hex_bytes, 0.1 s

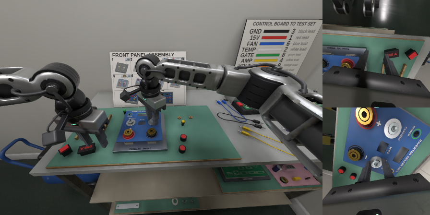R -36 302 320, 0 100 0, -63 0 78, 31. L -208 298 208, 0 100 0, -99 0 11, 44. Base. Camera 377, 0 60 80, 100 0 0

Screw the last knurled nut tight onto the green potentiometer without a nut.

80080080080980956BB8E8008008008008008009A3800800800
